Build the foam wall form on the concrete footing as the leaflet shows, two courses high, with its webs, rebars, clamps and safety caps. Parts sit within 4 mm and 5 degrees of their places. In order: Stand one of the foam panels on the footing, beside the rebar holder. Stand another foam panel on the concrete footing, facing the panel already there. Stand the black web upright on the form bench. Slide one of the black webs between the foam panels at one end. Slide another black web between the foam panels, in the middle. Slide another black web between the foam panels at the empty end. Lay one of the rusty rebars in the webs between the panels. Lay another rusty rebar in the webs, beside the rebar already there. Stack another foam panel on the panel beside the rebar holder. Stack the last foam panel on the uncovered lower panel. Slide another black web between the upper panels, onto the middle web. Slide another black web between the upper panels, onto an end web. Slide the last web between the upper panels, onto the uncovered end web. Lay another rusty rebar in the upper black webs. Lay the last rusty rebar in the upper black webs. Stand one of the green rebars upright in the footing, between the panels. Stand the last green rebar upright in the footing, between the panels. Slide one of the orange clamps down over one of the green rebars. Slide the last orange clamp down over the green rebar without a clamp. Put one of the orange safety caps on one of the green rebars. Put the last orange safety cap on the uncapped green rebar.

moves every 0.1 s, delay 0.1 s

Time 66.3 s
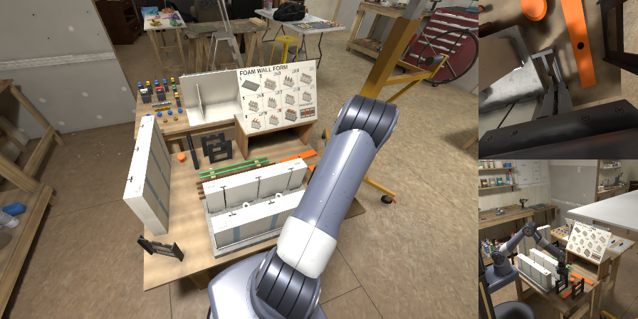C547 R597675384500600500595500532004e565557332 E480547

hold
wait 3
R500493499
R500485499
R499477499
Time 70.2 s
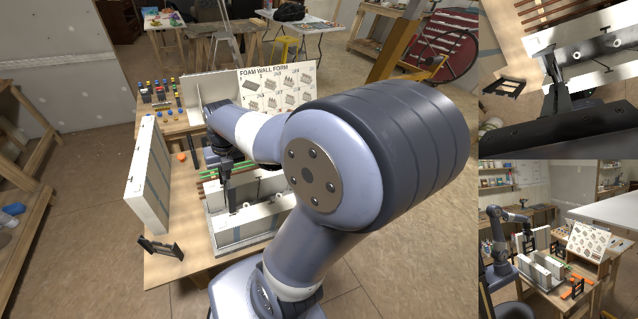C547 R490624347500600500595500532004e525526280 E480547

hold
R501499500
hold
hold
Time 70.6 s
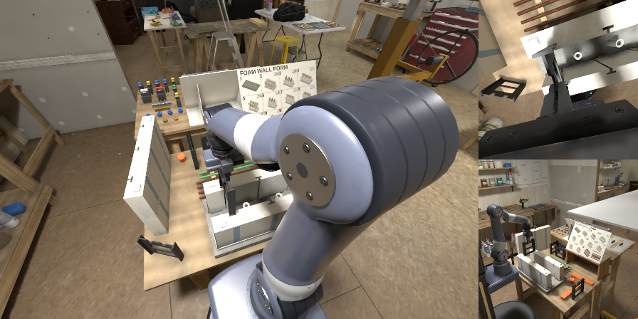C547 R490625347500600500595500532004e525526280 E480547

R500501500
R500502501
R501503501
R502503502
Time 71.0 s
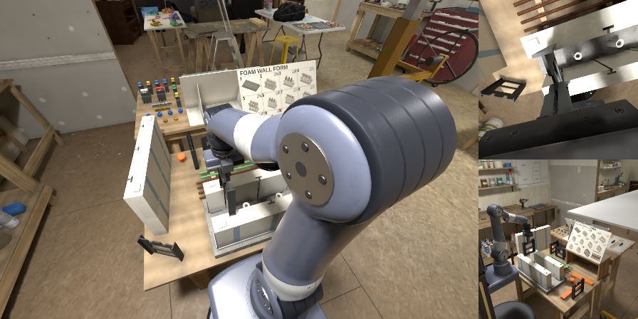C547 R490626347500600500595500532004e524526281 E480547

R501504501
R500504500
R500504500
R501506500
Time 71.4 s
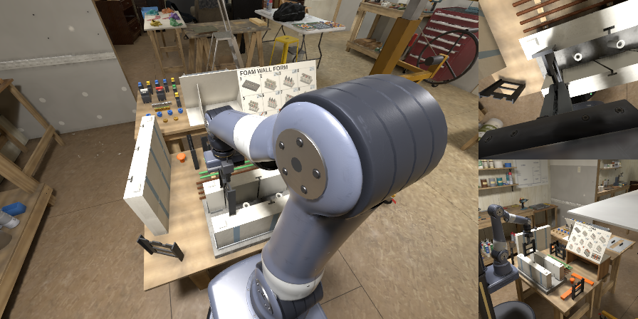C547 R490627347500600500595500532004e524526282 E480547

R501499500
hold
hold
hold
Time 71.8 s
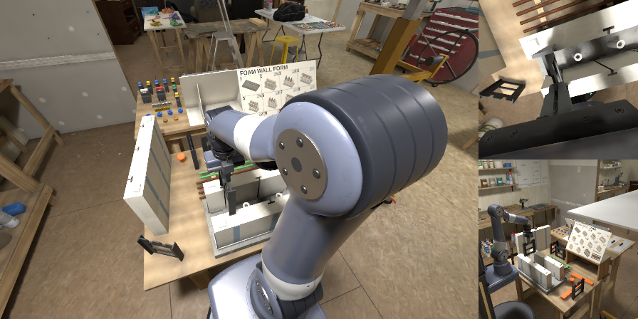C547 R491627347500600500595500532004e524526282 E480547

hold
hold
R501497500
R501495500
R500495500
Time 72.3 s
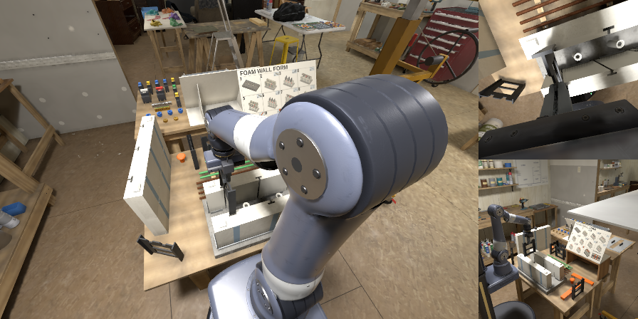C547 R491626347500600500595500532004e524526281 E480547

R500496500
hold
R501498500
hold
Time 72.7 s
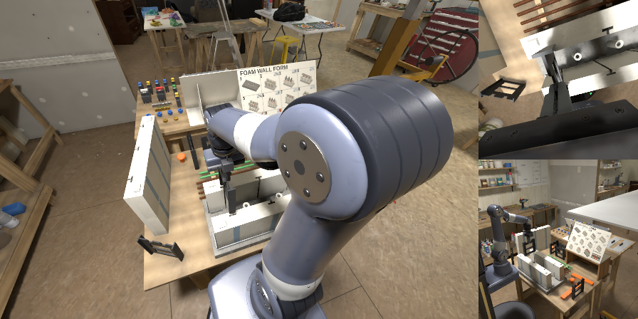C547 R491625347500600500595500532004e524526281 E480547

hold
hold
R500501499
R500502499499500500500
R501504499
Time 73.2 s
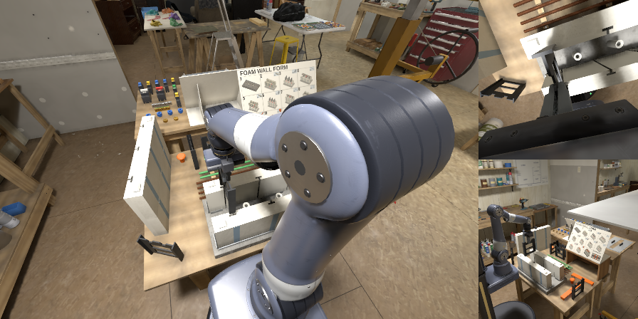C547 R490626347500600499595500532004e524526281 E480547

R501505500499499500500
R501505500
R501505500
R501505499
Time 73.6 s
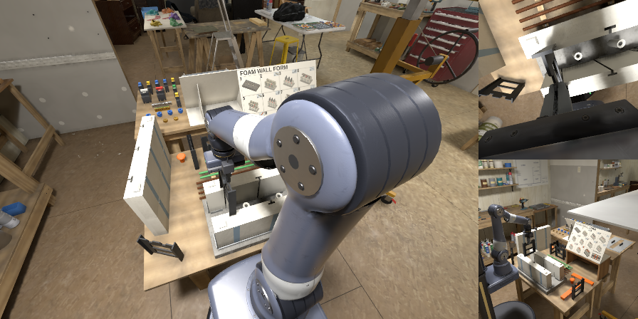C547 R491628347500600498594501533004e523526283 E480547

R500505499
R500505500
R501504500
R501503500
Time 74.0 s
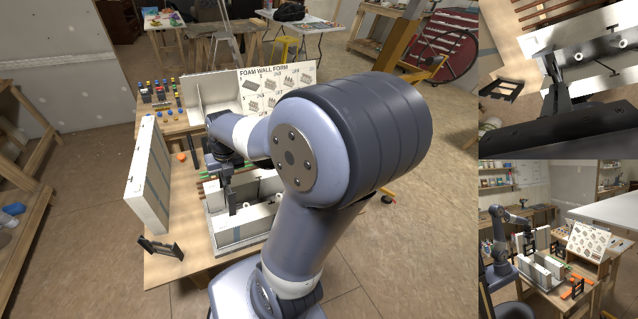C547 R491630347500600499594500533004e523526284 E480547

R500503500
hold
hold
R501499500
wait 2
R501502500
